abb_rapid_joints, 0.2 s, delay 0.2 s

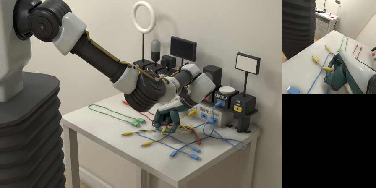R joints 6 51 73 90 -98 -75, 293 -454 27, -33 11 -94, 33 94 -1, 1, tips 18 34 106, 19 54 108, 7 45 63, -10 43 56, -22 42 51. Torso joints 422. Base. Camera -1090 -732 809, 88 23 -41, 26 -97 1
MoveAbsJ [6.1,51.0,73.5,89.8,-98.4,-75.5], vmax, fine, tool0;
g_MoveTo 0.5;
Set_thumb [17.8,34.1,105.9];
Set_index [18.8,54.3,108.4];
Set_middle [6.8,45.0,63.0];
Set_ring [-10.2,42.7,56.1];
Set_little [-21.7,41.6,50.9];
Set_torso [422.0];
Set_base [0.0,0.0,0.0];

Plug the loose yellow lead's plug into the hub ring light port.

MoveAbsJ [0.1,55.3,77.3,97.6,-84.7,-63.1], vmax, fine, tool0;
g_MoveTo 0.0;
Set_thumb [18.9,46.2,99.0];
Set_index [22.0,39.0,98.7];
Set_middle [6.8,45.2,63.1];
Set_ring [-10.2,43.3,55.8];
Set_little [-20.9,40.9,50.7];
